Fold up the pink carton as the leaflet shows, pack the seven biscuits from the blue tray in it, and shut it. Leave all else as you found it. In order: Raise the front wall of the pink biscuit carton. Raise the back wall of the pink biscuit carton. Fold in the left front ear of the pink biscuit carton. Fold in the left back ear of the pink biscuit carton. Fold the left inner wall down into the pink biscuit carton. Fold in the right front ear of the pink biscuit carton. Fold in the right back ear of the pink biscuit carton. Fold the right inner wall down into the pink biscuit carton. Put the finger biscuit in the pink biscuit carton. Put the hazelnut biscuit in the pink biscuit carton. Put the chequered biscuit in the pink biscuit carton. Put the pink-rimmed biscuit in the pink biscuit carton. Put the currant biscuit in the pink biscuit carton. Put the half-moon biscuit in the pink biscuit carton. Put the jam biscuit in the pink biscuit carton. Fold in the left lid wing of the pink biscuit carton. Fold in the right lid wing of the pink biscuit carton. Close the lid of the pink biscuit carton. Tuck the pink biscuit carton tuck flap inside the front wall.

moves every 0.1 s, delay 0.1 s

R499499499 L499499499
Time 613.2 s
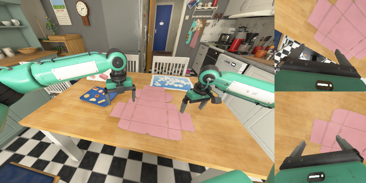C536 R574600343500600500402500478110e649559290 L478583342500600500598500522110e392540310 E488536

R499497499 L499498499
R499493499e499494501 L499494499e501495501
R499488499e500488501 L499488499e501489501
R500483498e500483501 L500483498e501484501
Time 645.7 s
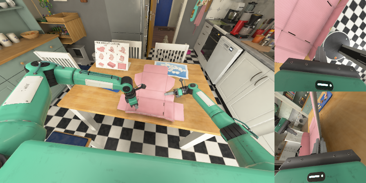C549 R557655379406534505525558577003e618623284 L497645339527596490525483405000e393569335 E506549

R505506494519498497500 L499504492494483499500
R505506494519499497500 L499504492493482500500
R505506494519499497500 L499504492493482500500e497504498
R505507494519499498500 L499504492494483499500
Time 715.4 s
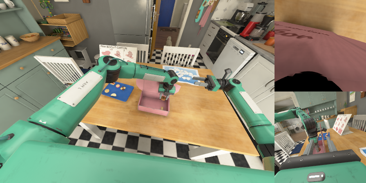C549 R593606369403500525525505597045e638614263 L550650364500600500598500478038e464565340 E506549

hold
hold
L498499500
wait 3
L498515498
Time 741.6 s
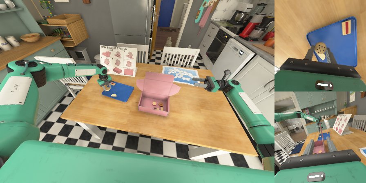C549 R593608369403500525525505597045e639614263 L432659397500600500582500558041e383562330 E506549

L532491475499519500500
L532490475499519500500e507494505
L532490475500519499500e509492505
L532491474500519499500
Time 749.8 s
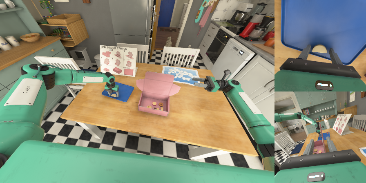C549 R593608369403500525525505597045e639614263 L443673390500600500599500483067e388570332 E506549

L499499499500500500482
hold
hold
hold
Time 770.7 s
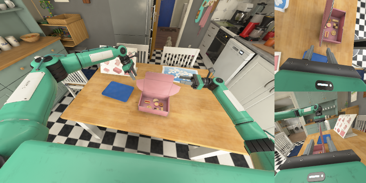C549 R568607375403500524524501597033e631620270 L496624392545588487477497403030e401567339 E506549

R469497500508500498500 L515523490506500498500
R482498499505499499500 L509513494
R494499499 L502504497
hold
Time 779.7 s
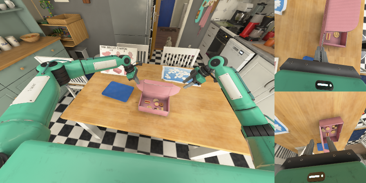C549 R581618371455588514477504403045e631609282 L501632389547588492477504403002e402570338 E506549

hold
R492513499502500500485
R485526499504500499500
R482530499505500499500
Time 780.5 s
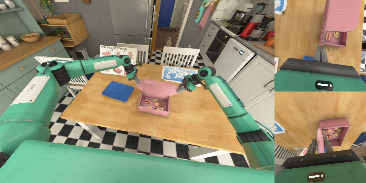C549 R573632371456588520477511403030e629616278 L501632389547588492477504403002e402570338 E506549

R500499499501500500470
hold
hold
hold
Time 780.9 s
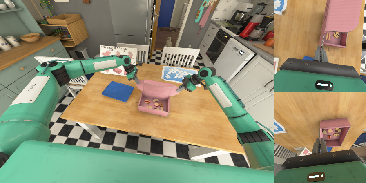C549 R573632371456588520477511403003e629616278 L501632389547588493477505403002e401570338 E506549

R499499499501501500500 L499499498499499500500
R498499497501507500500 L499499496498493500500
R498500494502513501500 L499499493498486500500
R497500493503516501500 L499499491498484500500
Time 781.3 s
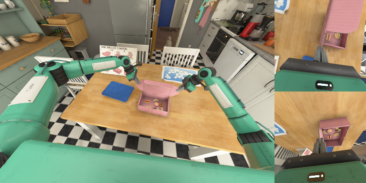C549 R573632369458587524467510406002e630617275 L501632388548588499487505401002e398569337 E506549

R496500493502516501500 L499500490498484500500
R496500494502516501500 L499500491498483500500e494492498
R496500494502516501500 L500500492498483500500e498491500
R495500494502517501500 L501500492498483500500e499492500
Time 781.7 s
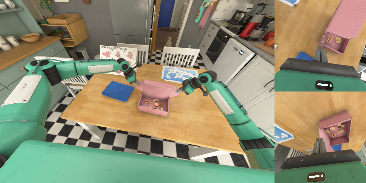C549 R572632367463586535444509417002e630620270 L501632385548587511513505401002e394566336 E506549

R495500494502517501500 L501500492498483500500
R494500495502516501500 L502500492498484500500
R494500495502516501500 L502500492497484500500
R494500496502516501500 L503500492497483500500
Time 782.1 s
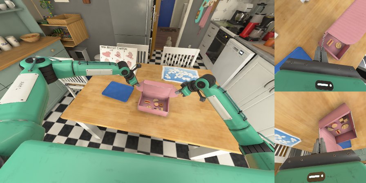C549 R570632365471585544425508434002e629624267 L502632383545586523538505407002e393563335 E506549

R493500496503516501500 L504500492498483500500
R493501496503516501500 L504500492498484500500e509497504
R492500497502516501500 L504500492497484500500e511496505
R492500497502516501500 L505500493497484500500
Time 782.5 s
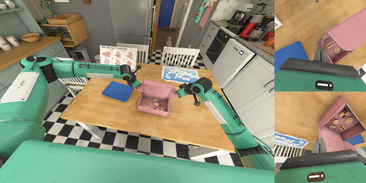C549 R568633363481584550411506455002e625628267 L503632380539586534561504421002e395562337 E506549

R492501498502516501500 L506500493497484500500
R492500498502515501500 L506500493498485500500
R491500498502515501500 L507500493498485499500
R491500498502516501500 L507500493498485499500
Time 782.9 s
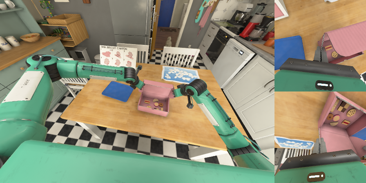C549 R565633362492584554402504479002e619632268 L505632378530586542579503439002e400563338 E506549

R491500499502516501500 L508500494498485500500
R490500499502515501500 L508500494498485499500
R490500500502514501500 L508499494498485499500e520502506
R490500500502514501500 L509499495498485500500e520501506
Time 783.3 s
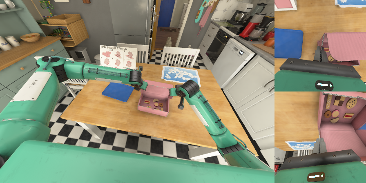C549 R563633362503583556400502502002e613636271 L507633377521585548591501458002e405565340 E506549

R490500501502515501500 L510499495498486500500e522502506
R490500501502515501500 L510499495498486499500
R490500501502513501500 L509500495499487499500
R491503497507507499500 L506502493504493498500
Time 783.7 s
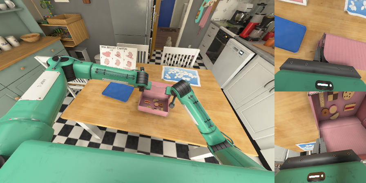C549 R560633362516583554405499530002e602640276 L510633376507585551599500486002e415566343 E506549

R493506492512500497500 L503504488509500498500
R494508489514497497500 L501506486511502498500
R494509490513497497500 L501507486512503497500e500509499
R494510491513498496500 L501508488512503498500
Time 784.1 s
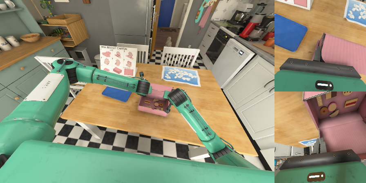C549 R558636359521570568405497532002e605643266 L509635372510575566599498488002e415570343 E506549

R495511492513498496500 L502508489512503498500
R495512492513497496500 L501509489512503498500
R495512492512497496500 L501509489512503498500
R495512493512497496500 L502509489512503499500
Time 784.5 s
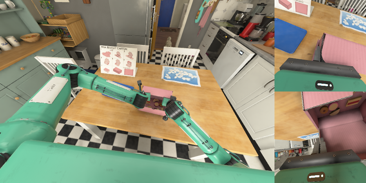C549 R558640355524553581405496530002e609645253 L508639368513559580599495487002e415577342 E506549

R495513493512498496500 L502509491512503499500e507513499
R495513494512498496500 L502510491512503499500e508513499
R495514494512497496500 L502511491513503499500e508514499
R496514495512497496500 L502511492513503499500
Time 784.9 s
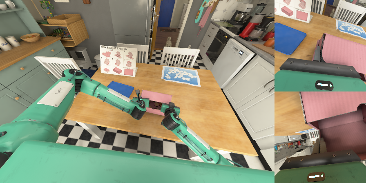C549 R557645353525534591404494529002e611647243 L507644365515542590599495485002e418584341 E506549

R496514495511498495500 L503510493513503499500
R496514496511498495500 L502511493513503500500
R495513496511498495528 L502510494512503500500
R496509497506498496500 L503506496507503500500
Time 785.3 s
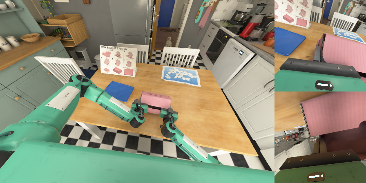C549 R557650351525515596404494526013e610648235 L507649363518523596598495483002e421592339 E506549

hold
L500500499501500501500
hold
hold
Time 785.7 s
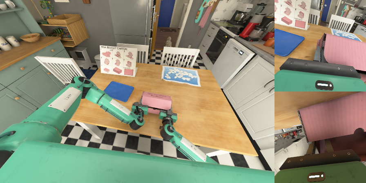C549 R556651351524514596403496525031e610647234 L508650363519522596598496481002e422593339 E506549

R495494480498500500500e504497493
R494489464496498501500e511494483
R509490468493493503500e532479481
R527494481491488504500e554459486
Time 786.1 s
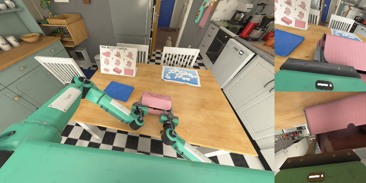C549 R557648341519520596402495521030e618643229 L508649363519522596598496481002e422593339 E506549

R536496489491486505500e565443490
R537497491491485505500
R534496493490485505500
R528495496490485505540
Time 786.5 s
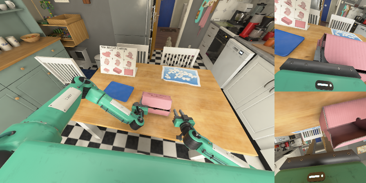C549 R572647336495535594401489499030e644615225 L508650363519522596598496481002e421593339 E506549

R517495504490485505540
R507496512490485505540
R499496519490484505539
R495496522490485505500
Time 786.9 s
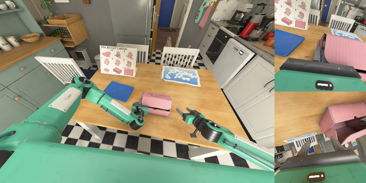C549 R576645341471547583405480478094e654594231 L508650363519522596598497481002e421593339 E506549

R494495520491487504500e505484526
R494495517492488504500e503486525
R493496515493488504500e502486526
R494496514493489504500
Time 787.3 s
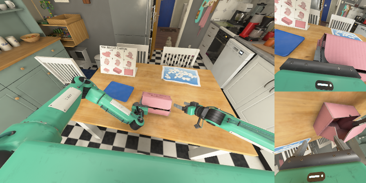C549 R574643350453554570412471463095e656587242 L507650363519522596598497481002e421593339 E506549

R494496513493490503500
R495495514494490503500
R494495515493489503500
R493494516493488504500e493510521
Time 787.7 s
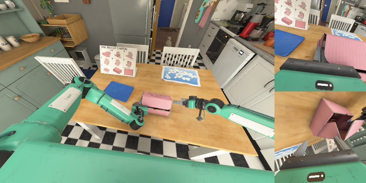C549 R573642357441558556420462454095e655583253 L507650363519522596598497481002e421593339 E506549

R493493517492487505500e489518523
R493494519491486505500
R492493521491485505500
R491493522491485505500
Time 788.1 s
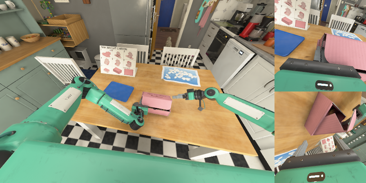C549 R570640366427559534434450444095e649590264 L507650363519522596598497481002e421593339 E506549

R482497521492487504500
R467507518495492503500
R458513514497496501500e476514533
R460515510e479511526
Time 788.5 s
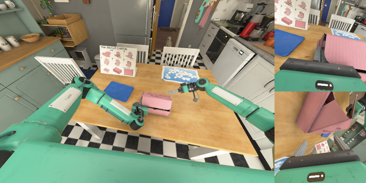C549 R558643374420557518445442440095e639597280 L508650362519522596598497481002e421593338 E506549

R470511506e485509517
R482506503e491505509
R492501501
hold
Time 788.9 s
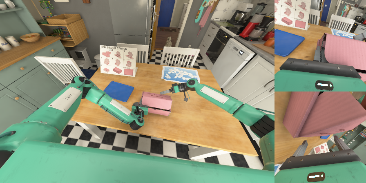C549 R549646376420557518445442440095e635599285 L508650362519522596598497481002e422593338 E506549

hold
hold
R495502496
R491504494500501500500
R491503493
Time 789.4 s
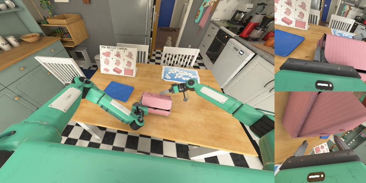C549 R548647376420557518445442440095e635600285 L508650362519522596598497481002e422593339 E506549

R494502493 L499499499500500499528
hold
hold
L499499499501500500500
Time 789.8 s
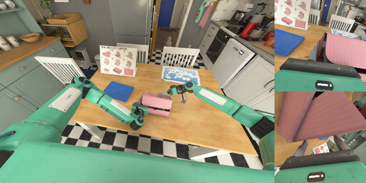C549 R546648374420557519444442441095e635600284 L508650362519522596598496481030e421593338 E506549

L499499496
L496497481501500500500e491516493
L493494464502500499510e482534483
R498499498 L494489455e481542477
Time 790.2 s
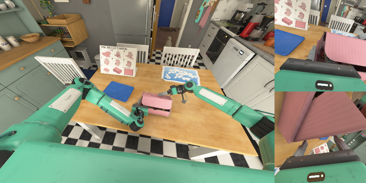C549 R546648374420557519444442441095e635600284 L507649359519521596598496481030e420596337 E506549

L500485455501501500500e489540477
L513478463498501502500e507524489
L526471472495502503500e525508501
L533470476494502504500e536501505
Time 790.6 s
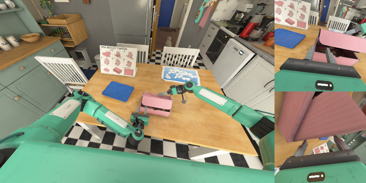C549 R546648374420557519444442441095e636600284 L510641340520523595598497480040e421612330 E506549

L536473478495502503500e542501504
L541482484497501502500e546503501
L544491490498500501500e547505497
L542496493e541504495
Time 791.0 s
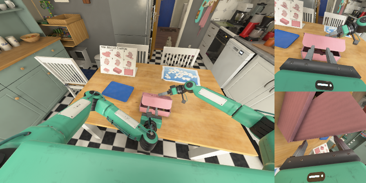C549 R546648374420557519444442441095e635600284 L527632332521530593598500478040e441613330 E506549

L536498496e533502495
L522499498
L510499498
hold
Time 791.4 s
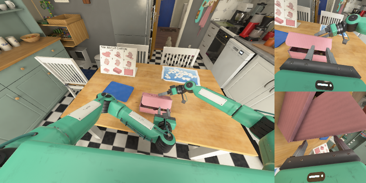C549 R546648374420557519444442441095e635600284 L540632330520531593598500478040e451614328 E506549

L500499499
hold
hold
L501501506
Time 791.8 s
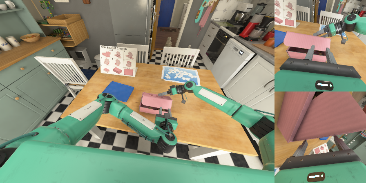C549 R546648374420557519444442441095e635600284 L541632330521531593598500478040e451614328 E506549

L502504513500499500500
L502505515
L503506514500499500500
L502509511e498499501
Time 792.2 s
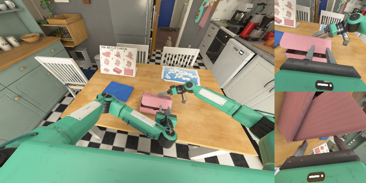C549 R546648374420557519444442441095e635600284 L543634337519531593598500480040e450614328 E506549

L501511507e498500501
L500512507e497502500
L500513508e497503499
R499500499 L500512507
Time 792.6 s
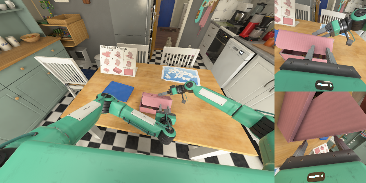C549 R546648374420557519444442441095e635600284 L544640341519531593598500480040e449615328 E506549

R499501499 L500511506
R499502499 L500510505
R499503499 L501508505
R499503499 L500506504
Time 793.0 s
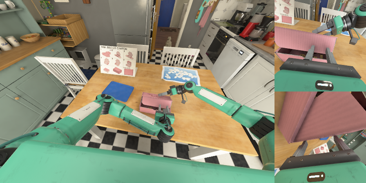C549 R546649374420557519444442441095e635601284 L544644343519531593598500480040e449616327 E506549

R499503499 L500505503
R499504499 L500505501
R498504498 L499505499
R498504498501500499500 L499504499
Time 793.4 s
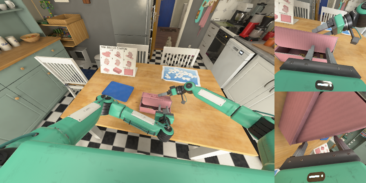C549 R546650374420557519445441441095e634601284 L544647344519531593598500479040e449617327 E506549

R499505498 L499504499
R499506498 L498504498e501499500
R499506499 L498504498
R499506499 L499504498
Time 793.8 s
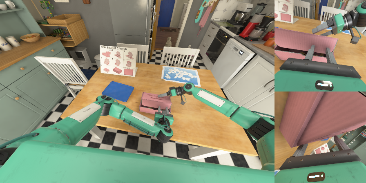C549 R546652374420557519444442441095e634603284 L544649343519531593598500479040e449618326 E506549

R499507498 L499505497
R499507498 L499505497
R499507498 L499504498
R499507499
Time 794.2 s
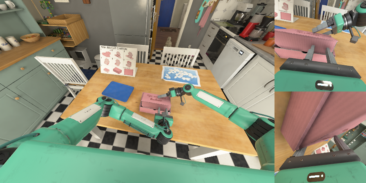C549 R546655374420557519444442441095e633604284 L544652342519531593598500480040e449619325 E506549

R499506499 L498499498
R499505498 L495499488
R499505498 L489497479499500500500e497503498
R498506499 L478488482496500501500e485497504
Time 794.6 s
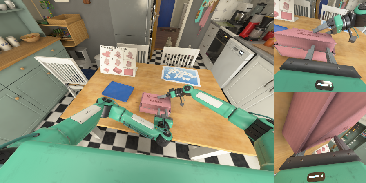C549 R546657374420557519444441441095e633605283 L542651337519532593598500480040e448620324 E506549

R499506499 L468478491493500502500e472492509
R499507499 L462475498491500502500e465489511
R499507499 L461474501491500502500e464487510
R499506500 L464474501492499502500e466487508
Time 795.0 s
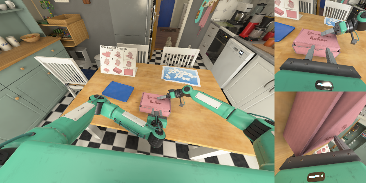C549 R546659374420557519445441441095e632606284 L527641335519544588598500479040e434616329 E506549

R499506500 L469477500493499501500e471488506
R500505500 L481486500496500501500
R500505500 L493495500
L499499500500499500500
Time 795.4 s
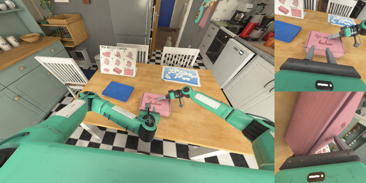C549 R546661374420557519445441441096e632607284 L518635335518550585598500479040e426612330 E506549

hold
hold
L499499499
R500499500 L497499501499500500540
R501489503 L485499509496500501540
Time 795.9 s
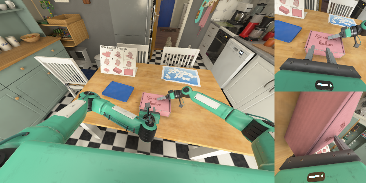C549 R546661374420557519445441441095e632607284 L518635335517550585598500480044e426613330 E506549

R502476507501500499515e503487507 L471498517493500501540
R503467507e505483507 L463497521491500501534
R506466504e507484503 L460497523490500502500
R518466497 L461497524490500502500
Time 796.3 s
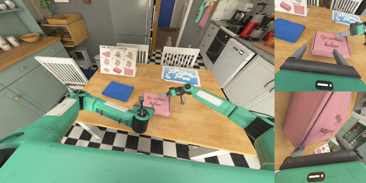C549 R548651376420557519444442440110e635600285 L506634343516560578598500480110e407606329 E506549

R529467489 L461497524490500502500e452476492
R534467484 L461497523489500502500e455474490
R534468483 L461497523489500502500e458476487
R532471484 L463497522491500502500e464478487
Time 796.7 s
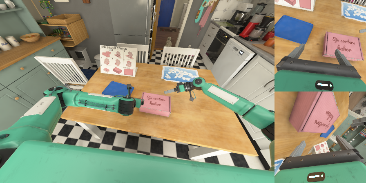C549 R560636371420557519444443440110e644592276 L489633354514572568598500479110e386596325 E506549

R527475486 L467497519492500502500
R516484492 L480498511
hold
R500499500
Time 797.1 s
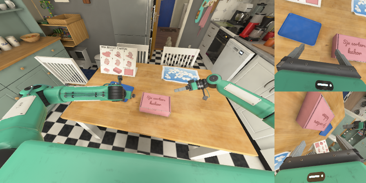C549 R570628367420557519444443440110e648588270 L478632361513579561598500479110e378591321 E506549

hold
hold
L499499499
hold
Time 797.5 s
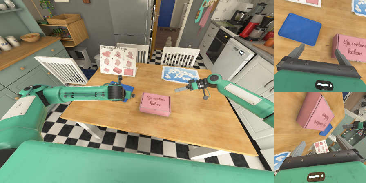C549 R570628367420557519444442440110e648588270 L478632361513578561598500479110e378591321 E506549

hold
hold
hold
hold
